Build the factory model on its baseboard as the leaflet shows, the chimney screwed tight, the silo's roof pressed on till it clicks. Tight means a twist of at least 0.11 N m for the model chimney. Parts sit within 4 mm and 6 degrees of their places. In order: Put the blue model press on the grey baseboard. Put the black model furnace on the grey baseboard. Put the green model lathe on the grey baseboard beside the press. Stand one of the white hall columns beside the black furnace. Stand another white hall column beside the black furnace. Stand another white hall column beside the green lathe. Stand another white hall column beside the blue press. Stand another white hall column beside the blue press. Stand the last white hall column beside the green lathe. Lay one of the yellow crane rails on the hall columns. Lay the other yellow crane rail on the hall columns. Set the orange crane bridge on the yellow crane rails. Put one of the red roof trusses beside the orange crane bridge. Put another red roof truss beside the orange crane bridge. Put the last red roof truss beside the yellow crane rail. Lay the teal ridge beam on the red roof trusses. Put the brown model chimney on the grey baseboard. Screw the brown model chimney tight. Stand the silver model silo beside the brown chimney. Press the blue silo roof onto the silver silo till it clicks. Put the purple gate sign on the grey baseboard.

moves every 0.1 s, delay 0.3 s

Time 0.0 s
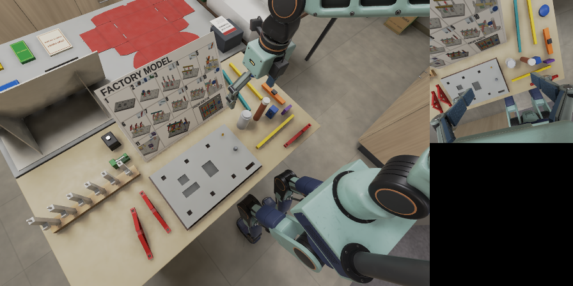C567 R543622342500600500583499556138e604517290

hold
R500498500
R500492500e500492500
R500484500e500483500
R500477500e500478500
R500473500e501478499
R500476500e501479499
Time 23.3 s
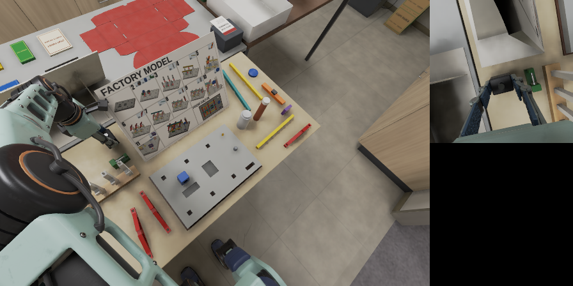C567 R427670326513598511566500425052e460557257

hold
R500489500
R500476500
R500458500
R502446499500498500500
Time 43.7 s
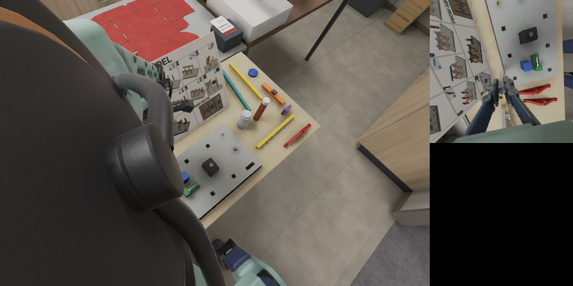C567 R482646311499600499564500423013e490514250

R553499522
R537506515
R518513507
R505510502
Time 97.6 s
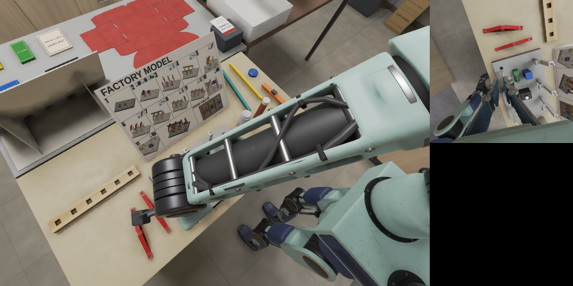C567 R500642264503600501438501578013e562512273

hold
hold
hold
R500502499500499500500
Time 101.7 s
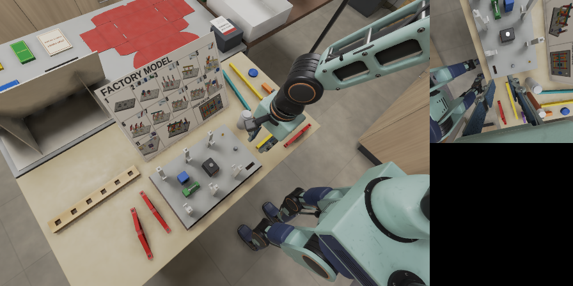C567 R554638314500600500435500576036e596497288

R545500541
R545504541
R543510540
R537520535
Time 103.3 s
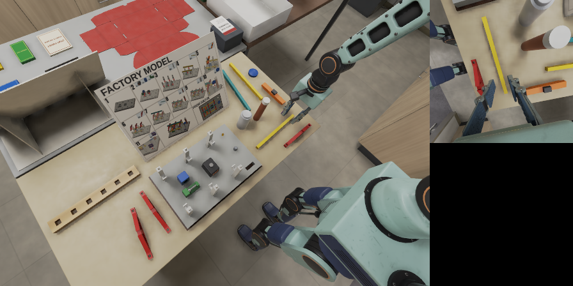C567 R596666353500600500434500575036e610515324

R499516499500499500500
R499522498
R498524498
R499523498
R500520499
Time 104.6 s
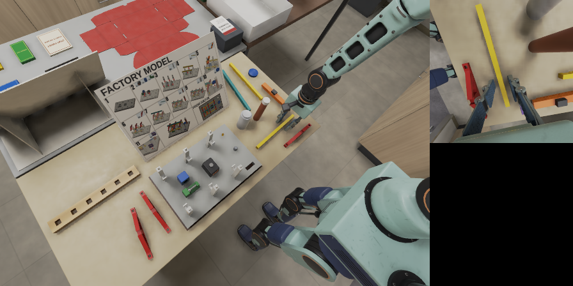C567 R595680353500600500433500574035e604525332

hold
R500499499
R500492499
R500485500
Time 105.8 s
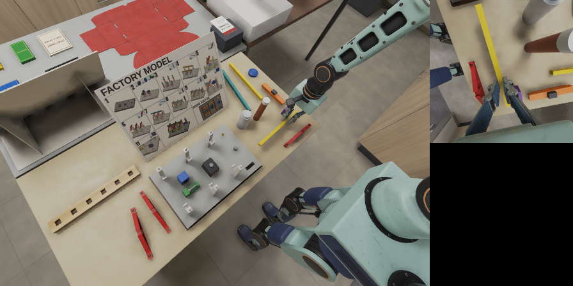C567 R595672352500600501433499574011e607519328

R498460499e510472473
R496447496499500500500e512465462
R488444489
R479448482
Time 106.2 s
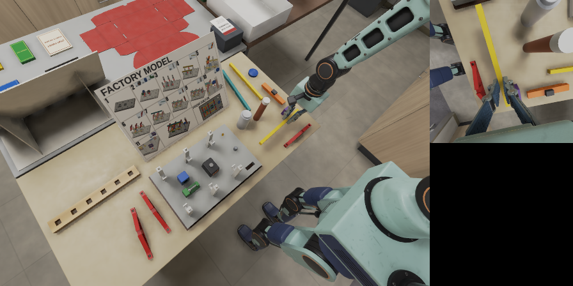C567 R595668352500600501433499574011e608515324

R469459473499501500500
R460471466
R454483461
R453493459
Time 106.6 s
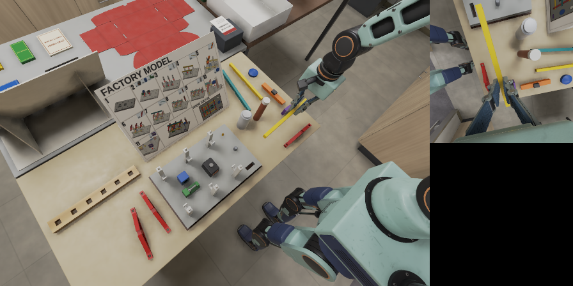C567 R590645348500600501433499575011e611501306

R453499459499501501500
R452500459
R452500458499501501500
R453500459
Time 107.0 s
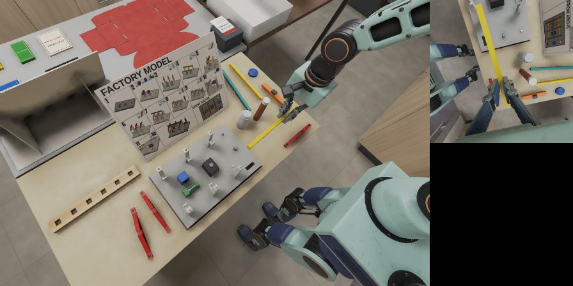C567 R572636332501600501434500575011e606495293

R453500459499501501500
R453501459
R454505460
R457512463
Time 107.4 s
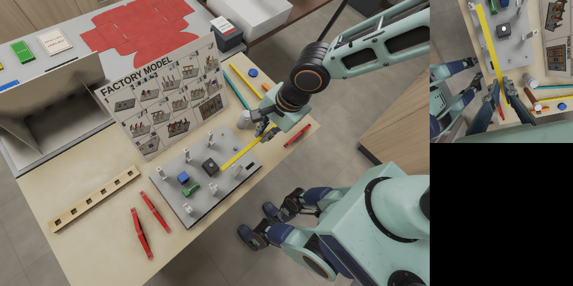C567 R552636314500600501435499576011e597496288

R467527471499501501500
R478538481
R489537491500500501500
R497527498
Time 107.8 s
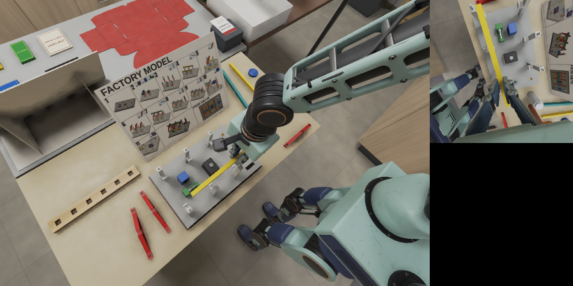C567 R532639297500600501436500577011e585500285

R500513500
hold
hold
hold
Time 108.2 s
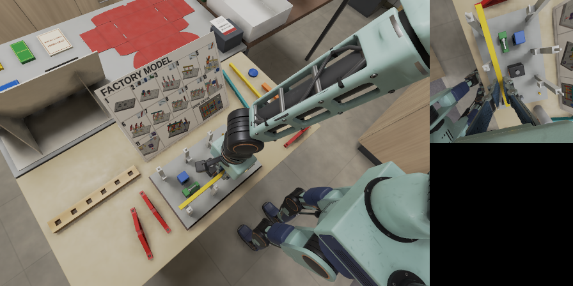C567 R526653291500600500436500577011e571508287

hold
R502501498
R503502496
R503502496
R503502497
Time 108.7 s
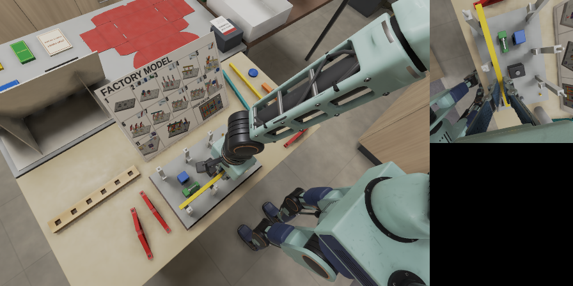C567 R526654291500600500436500577011e571509287

R502503498
R501504499
R500505500
R500505501
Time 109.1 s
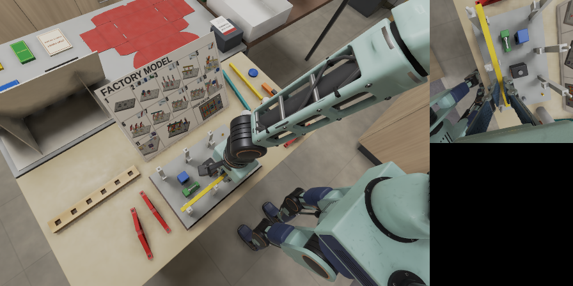C567 R527655290500600500436500577011e570509286

R500507501
R500508500
R500507499
R500505499
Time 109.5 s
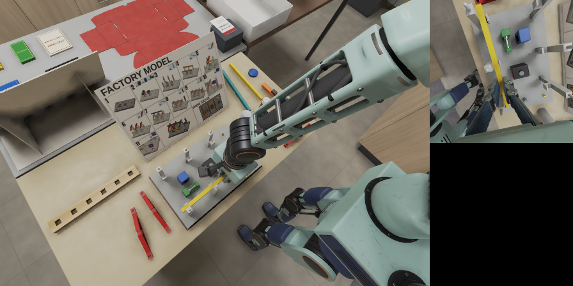C567 R527657290500600500436500577011e569510287

R500503499500500501500
hold
hold
hold
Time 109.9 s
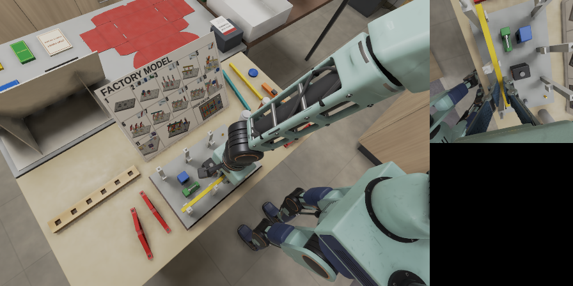C567 R527659290500600501436499577011e567511286

hold
R501503499499500500514
R501503500499500500504
hold
R499501501
R499499500500500501507
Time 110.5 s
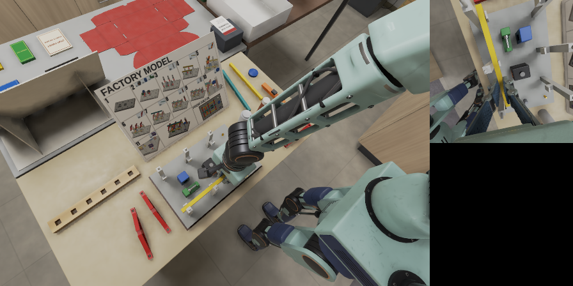C567 R527660290500600501436499577013e567511286

hold
hold
hold
R500494500
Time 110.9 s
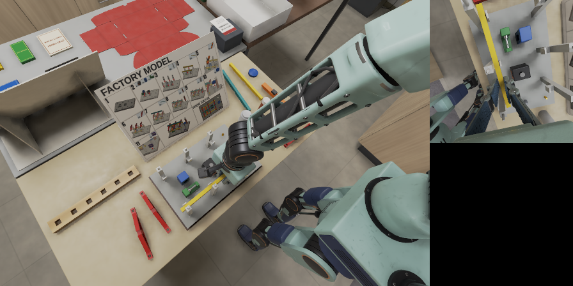C567 R527660290499600500436499577019e567512287

R500484500
R500476500
R500474500
R500480500
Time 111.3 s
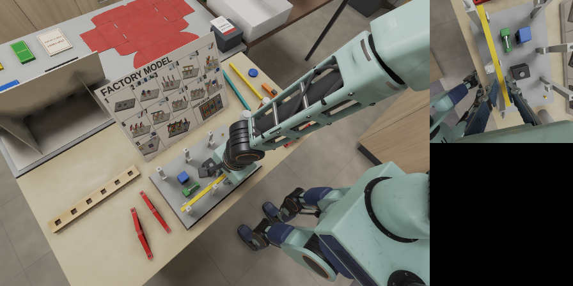C567 R527658290499600500436499577022e567511287

R500491500
hold
hold
hold
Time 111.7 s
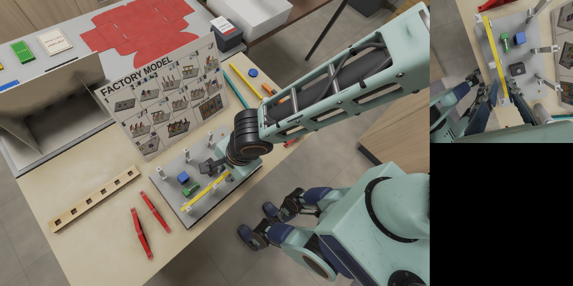C567 R527649290499600501436499577022e575505285

B502498500
B507495500
B511493500
hold
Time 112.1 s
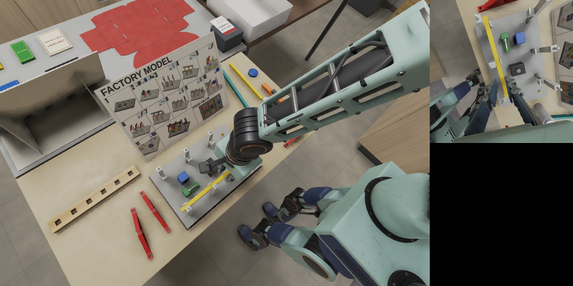C567 R527649290499600501436499577022e575505285

hold
hold
hold
hold
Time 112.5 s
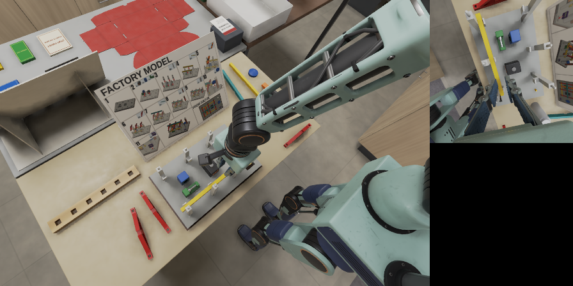C567 R527649294499600500436499577022e575505289

hold
hold
R501491501500501500514
R502481505500502500500
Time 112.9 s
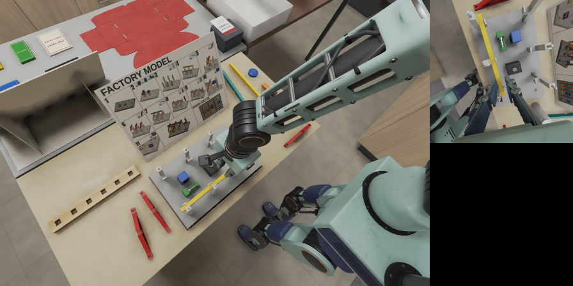C567 R527649293499600501436499577022e575505289

R508475520500509500500
R514477537500517500500
R518486550499522500500
R521495555499524500500
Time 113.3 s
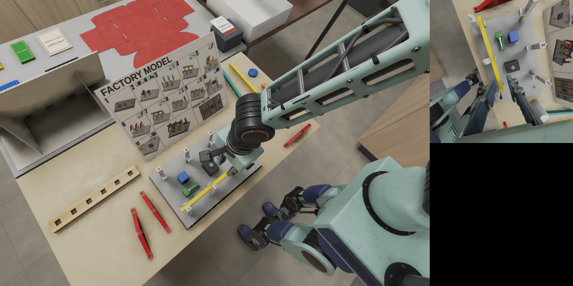C567 R528643295499600501439499579036e578503288

R521500556500525500500
R522501557500526499500
R522501557500526499500
R522500557500525500500
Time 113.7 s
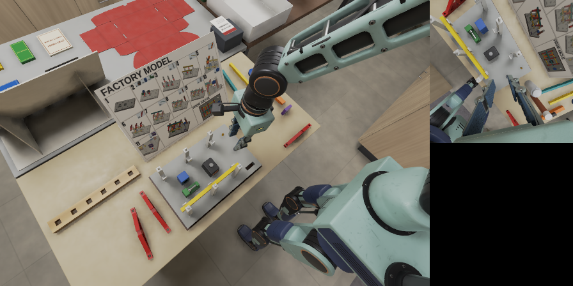C567 R536638317499600500468499595036e586500293

R522500557500525500500
R522500556500526500500
R521501555501526500500
R522500557501526499500
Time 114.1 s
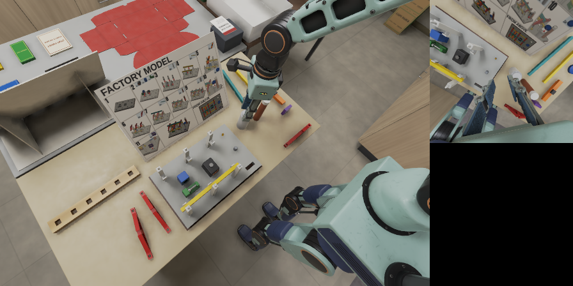C567 R545638342499600500507501600036e589503302

R522500557500525499500
R521501556500525500500
R521507554501524500500
R520514552501523500500
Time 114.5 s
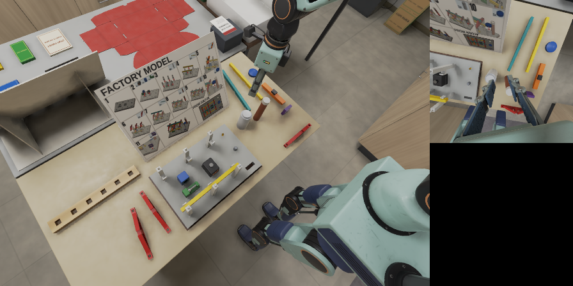C567 R554638366500600499545501589036e590508312

R516527543501520500500
R513537533501515500500
R508545521501510500500
R504546513501506500500
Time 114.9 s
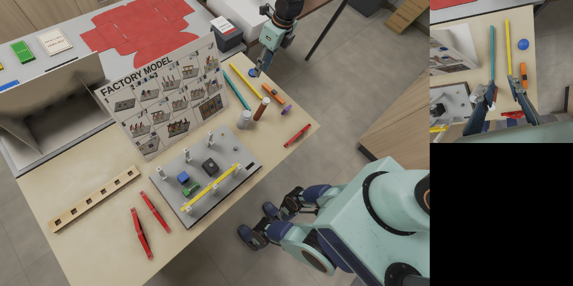C567 R563643390500600499574501568036e589518324

R501538505
R500526501
R500513499
R500504499
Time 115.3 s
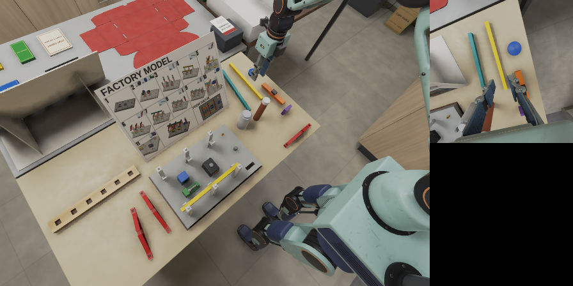C567 R566661398500600499582501557036e587533335

hold
hold
hold
R499507500
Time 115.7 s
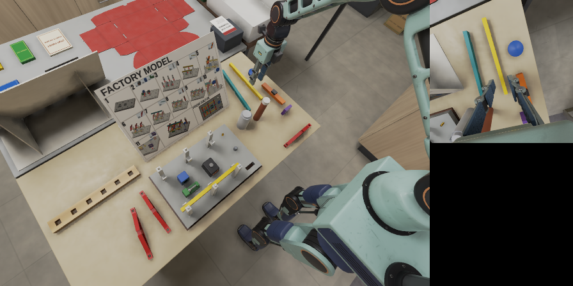C567 R566667398500600499582500557036e586537337

R499516500
R499522500
R499524500501500500500
R499522500
R499519500
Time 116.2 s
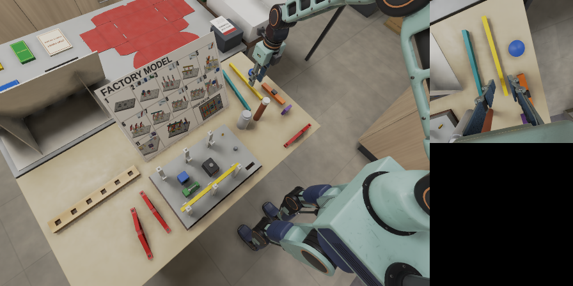C567 R566670398500600500582500557036e586539338

R500511500
hold
hold
R500500500500500500464
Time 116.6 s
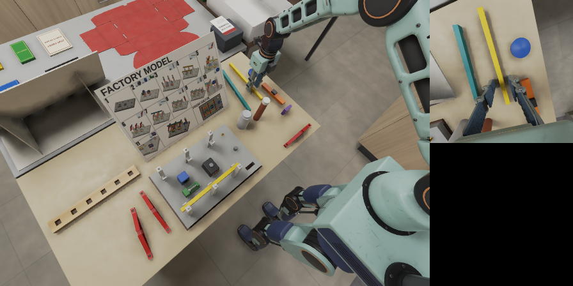C567 R565679398500600500582500557036e585546341

hold
hold
hold
hold
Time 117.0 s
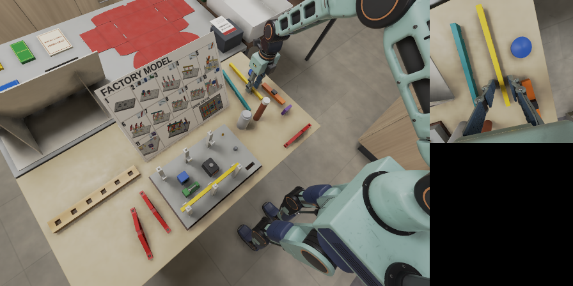C567 R566680398500600500582500557035e585546341

hold
R500498500
R500492500
R500485500
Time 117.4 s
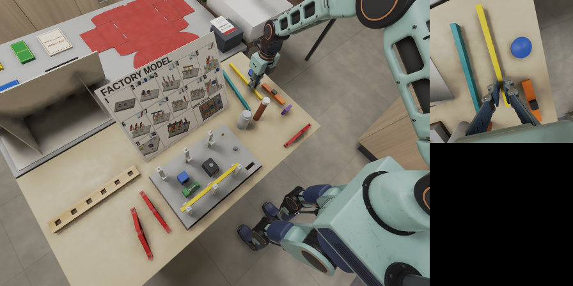C567 R566680398500600500582500557011e585546341

R500481500
R500482500
R500489501
hold
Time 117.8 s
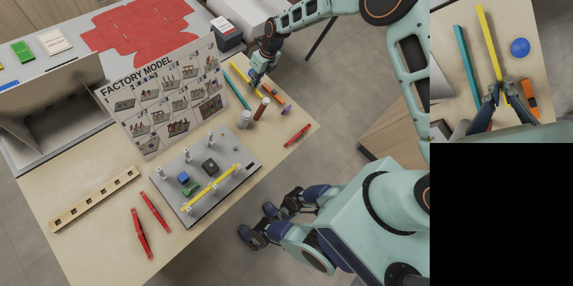C567 R566677398500600500582500557011e585544340

R500500500
hold
R500498500
R500490500
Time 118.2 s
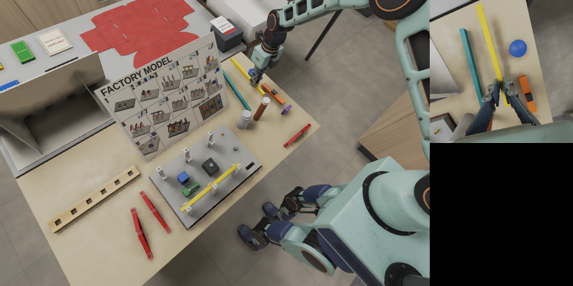C567 R566672398500600500582500557011e585541339

R500478500
R500460500
R500447499
R500440495500498500500
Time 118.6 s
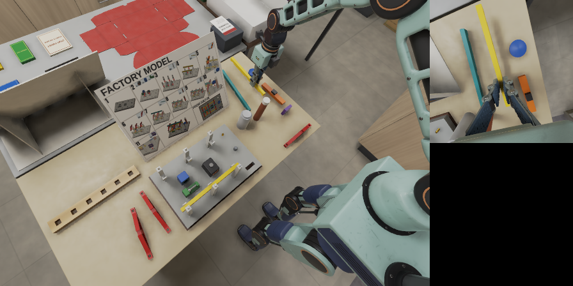C567 R566671398500600500582500557011e586539338

R500443487499495500500
R499456470499488500500
R498472452499481499500
R496487441500477499500
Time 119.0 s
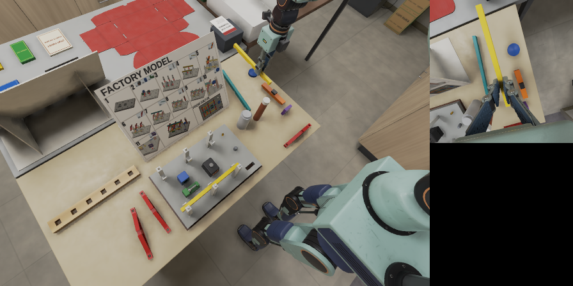C567 R566650397500600501581500558011e589526331

R494496438500475499500
R492501439499474499500
R488501439498473500500
R483500440499473500500
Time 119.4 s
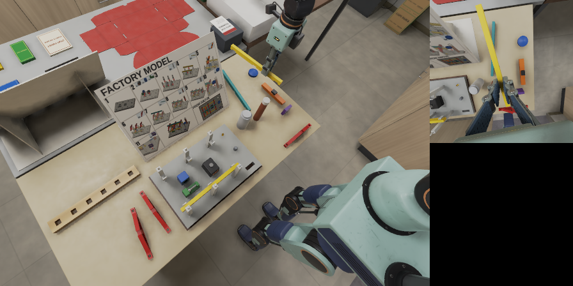C567 R565636379500600501564499577011e593510317

R477500442499473500500
R470500446499472500500
R464500451499472500500
R457500456499472500500
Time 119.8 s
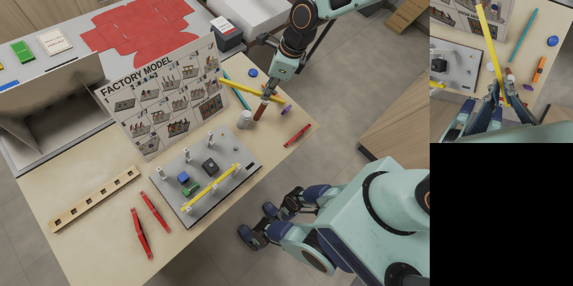C567 R560636352500600501529499596011e596501304

R451500463500474500500
R445500469500474500500e474509496
R444501473499476500500e472513499
R445505475499477501500
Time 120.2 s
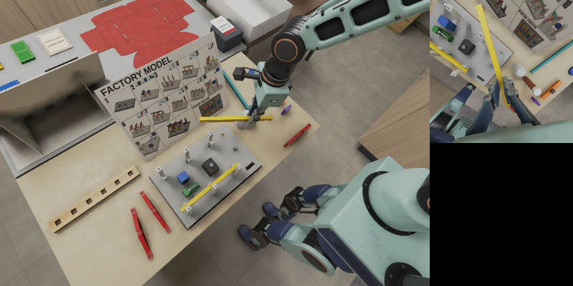C567 R545636330500600501487499599011e592500297

R449512478500478501500
R460526482500483501500
R475539489500490501500
R489537496500495502500
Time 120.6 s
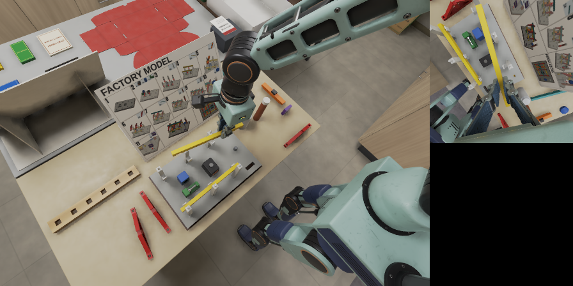C567 R521637318501600500452500588011e579505297

R497527499
R500513500
R501504501
hold
